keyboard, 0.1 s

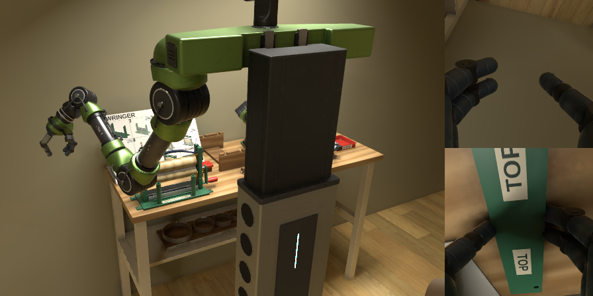R 172 820 1858, -4 99 13, -95 0 -30, 44, tips 0 -31 145, 12 30 146, -12 30 146. L -595 610 1349, -28 94 19, -80 -11 -59, 41, tips 0 29 146, 12 -29 147, -12 -29 147. Base. Camera 840, 0 40 92, 100 -1 0

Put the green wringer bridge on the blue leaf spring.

R> a5 r13 s6 q1 j1 x15
